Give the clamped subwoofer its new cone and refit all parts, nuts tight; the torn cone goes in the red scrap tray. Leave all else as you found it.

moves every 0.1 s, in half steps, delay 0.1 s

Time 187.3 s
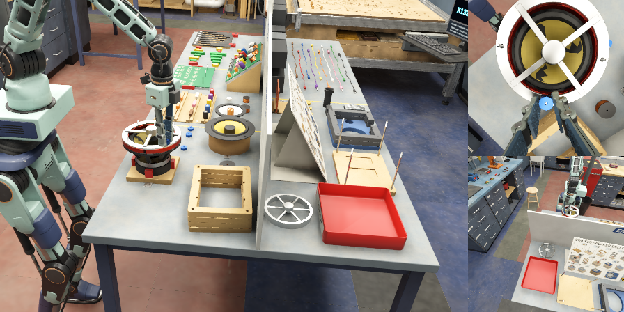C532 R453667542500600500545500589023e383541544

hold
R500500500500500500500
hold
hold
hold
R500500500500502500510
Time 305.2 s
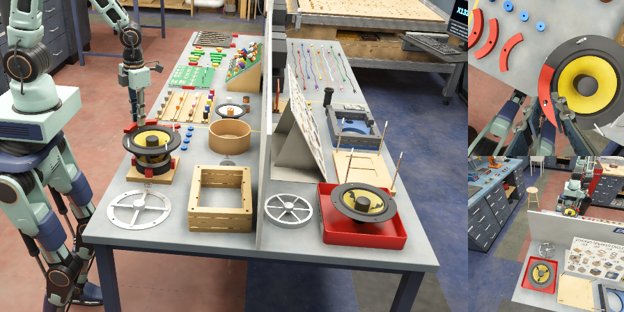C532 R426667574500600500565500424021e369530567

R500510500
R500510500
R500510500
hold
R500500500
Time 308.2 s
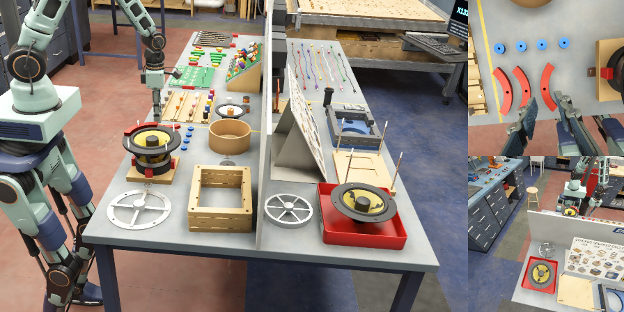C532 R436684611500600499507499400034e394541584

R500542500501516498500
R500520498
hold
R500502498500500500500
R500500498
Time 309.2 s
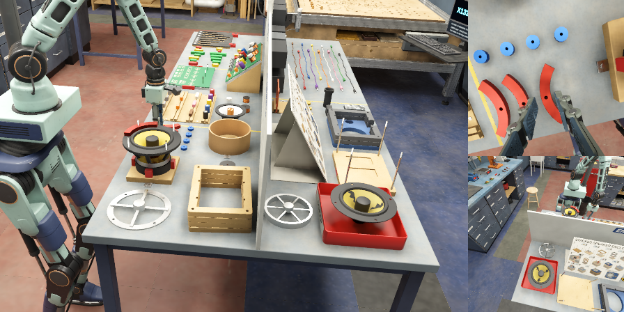C532 R436697611500600500493500400034e401548589

R500528500
R500516500
hold
R500500500
hold
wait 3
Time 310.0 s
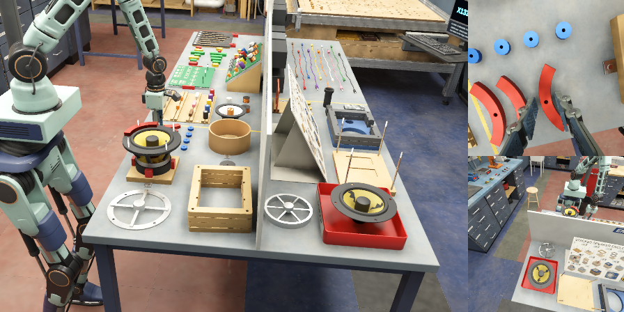C532 R436702611500600500493500400034e404551591

R498500500
hold
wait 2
R500500500500500500481
hold
hold
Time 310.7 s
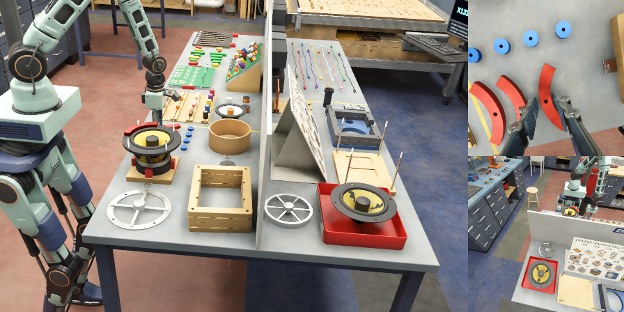C532 R436702611500600500493500400027e404551591

hold
hold
R500500500500500500491
R500492500
R500476500
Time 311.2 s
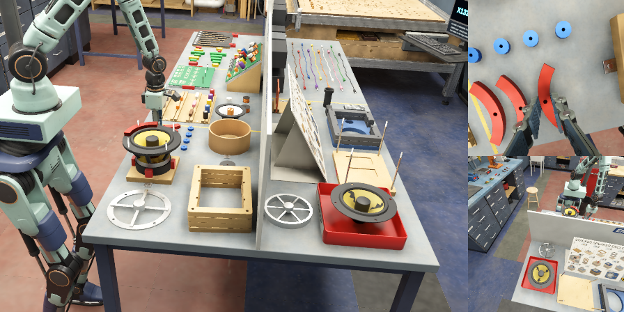C532 R436702611500600500493500400021e404551591

R500452498500506500500
R500428498500516500500
R501406496500526500500
R502388491500534500500
R506382482500536502500
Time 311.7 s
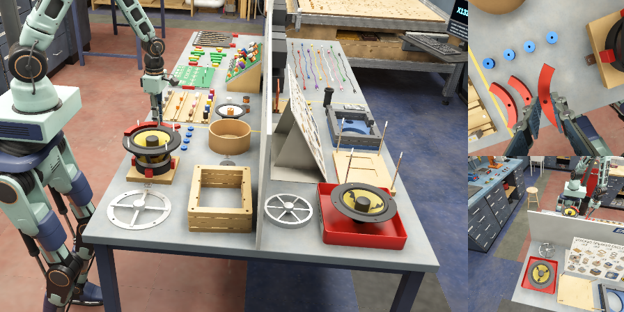C532 R436683610501600500479500402021e393542586

R513386470500536502500
R522412455500534502500
R530444441500532500500
R540472422498532500500
R550492403498534500500
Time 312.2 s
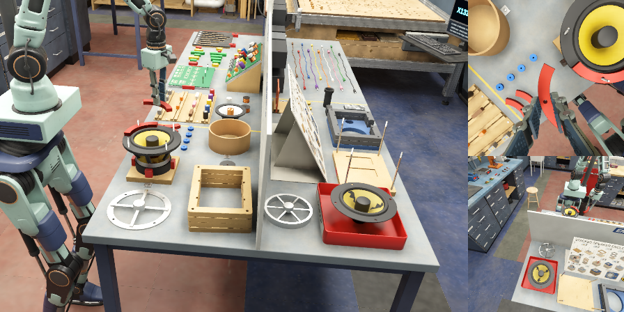C532 R441660601500600500451501413021e377532577

R553500398500534500500
R548502403500532500500
R537504425498526500500
R526506448498518499500
R515506471500510498500
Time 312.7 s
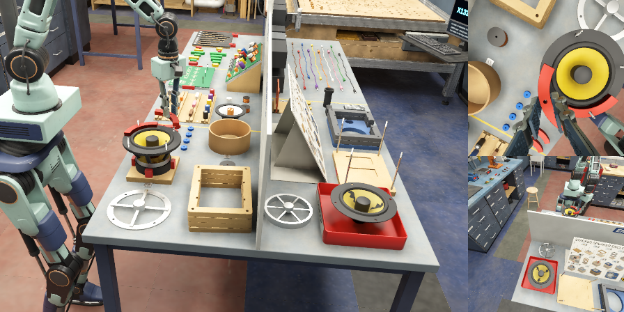C532 R454660574499600500426499433021e384535572

hold
hold
hold
hold
hold
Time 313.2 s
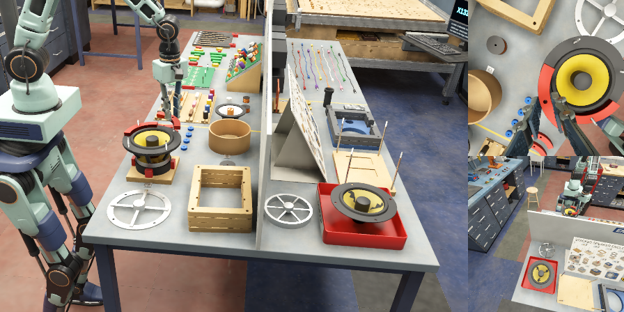C532 R455660572500600500424500435021e385535572

R502500500
R503502497
hold
R502504500
R500506500
R500508500
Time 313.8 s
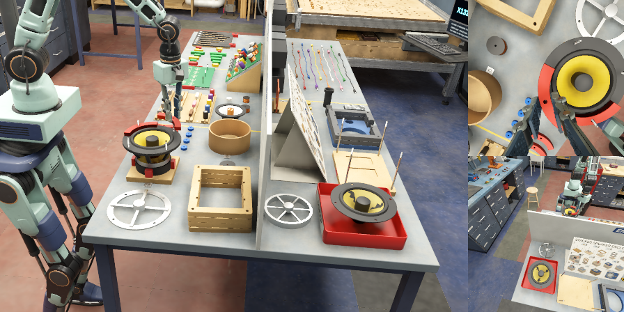C532 R455661572500600500424500435021e386536572

R500510500
R500510500
R500510500
R500510500
R500512500
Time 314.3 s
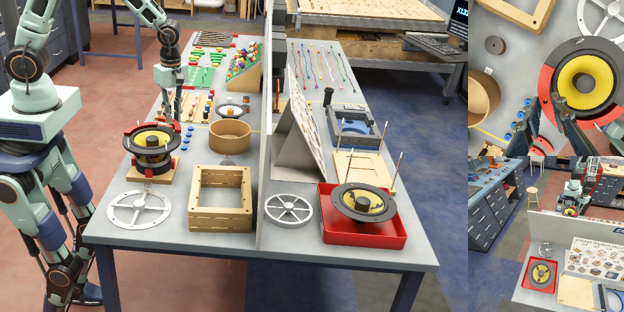C532 R455664572500600500424500435021e387536572

R500512500
R500510500
R500508500
R500510500
R500510500
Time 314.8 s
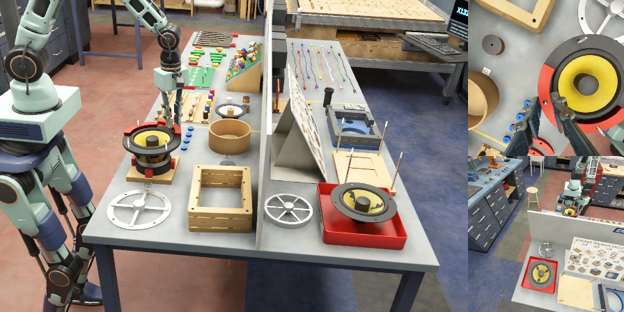C532 R456667572500600500424500435021e389537572

R500510500
R500510500
R500512500
R500510500
hold
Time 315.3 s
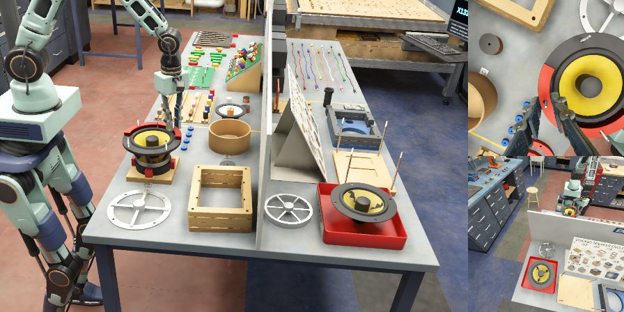C532 R456670572500600500424500435021e391538572

R500500500
hold
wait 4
R500500500500498500513
hold
hold
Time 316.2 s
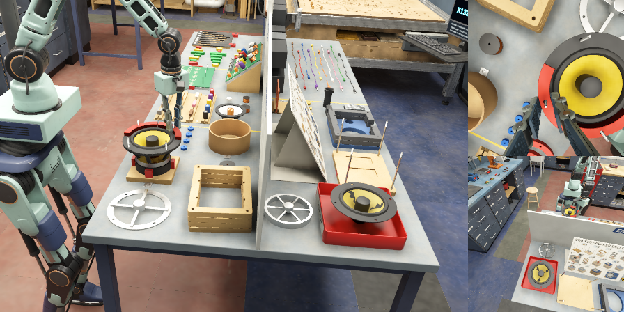C532 R456670572500600500425500434022e391538572

hold
R500494498
R500480498
R499466502
R496460509500498500500
